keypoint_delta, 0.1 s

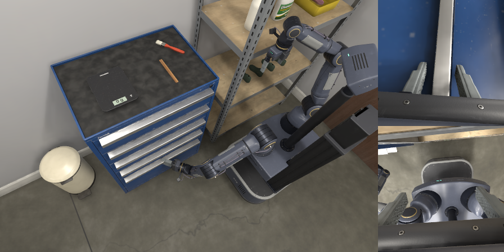R 486 799 820, 0 100 0, 85 0 53, 110. L -65 1468 532, -95 0 31, 0 -100 0, 46. Camera 1795, 7 87 49, 100 -8 0

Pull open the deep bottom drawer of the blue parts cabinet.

R500500500500500500500500500 L500500500500540500500460500
